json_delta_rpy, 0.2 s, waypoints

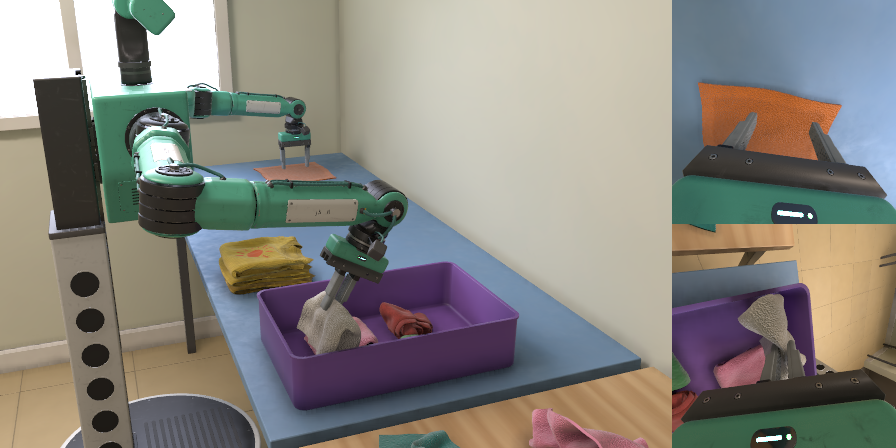R 312 -631 162, -48 1 -88, -88 1 48, 10. L 625 682 65, -1 0 -100, -100 0 1, 78. Base. Camera -58 -1732 740, 31 89 -34, 94 -33 -2

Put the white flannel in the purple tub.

{"right": {"position": {"x": -7.0, "y": -1.2, "z": -7.8}, "rotation": {"roll": 0.1, "pitch": 1.0, "yaw": 0.0}, "grip": 0.05}, "left": {"position": {"x": -0.1, "y": 0.1, "z": 0.0}, "rotation": {"roll": -0.1, "pitch": 0.0, "yaw": 0.0}}, "base": {"forward": 0.0, "left": -0.1, "turn_left": 0.0}}
